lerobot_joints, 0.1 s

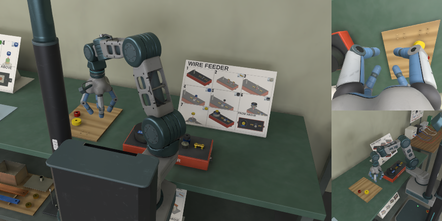R joints 11 -69 18 97 0 65 26, 428 301 124, 0 0 -100, 85 53 0, 56, tips 0 -38 157, 37 0 158, 0 37 158, -37 0 157. Torso joints 574. Base. Camera -602 -228 816, 83 19 -52, 25 -97 5
{"j1.pos": 11.1, "j2.pos": -69.4, "j3.pos": 18.3, "j4.pos": 96.7, "j5.pos": 0.0, "j6.pos": 65.1, "j7.pos": 26.1, "grip.pos": 35, "thumb_x.pos": 0.0, "thumb_y.pos": -37.7, "thumb_z.pos": 157.5, "index_x.pos": 37.4, "index_y.pos": 0.0, "index_z.pos": 157.7, "middle_x.pos": 0.0, "middle_y.pos": 37.1, "middle_z.pos": 157.6, "ring_x.pos": -37.3, "ring_y.pos": 0.0, "ring_z.pos": 157.5, "t1.pos": 574.4, "forward.pos": 0.0, "left.pos": 0.0, "turn_left.pos": 0.0}

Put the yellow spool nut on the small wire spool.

{"j1.pos": 7.6, "j2.pos": -67.2, "j3.pos": 22.9, "j4.pos": 92.1, "j5.pos": 0.1, "j6.pos": 65.2, "j7.pos": 17.4, "grip.pos": 35, "thumb_x.pos": 0.0, "thumb_y.pos": -37.7, "thumb_z.pos": 157.5, "index_x.pos": 37.1, "index_y.pos": 0.0, "index_z.pos": 157.6, "middle_x.pos": 0.0, "middle_y.pos": 37.2, "middle_z.pos": 157.5, "ring_x.pos": -37.0, "ring_y.pos": 0.0, "ring_z.pos": 157.1, "t1.pos": 574.4, "forward.pos": 0.0, "left.pos": 0.0, "turn_left.pos": 0.0}
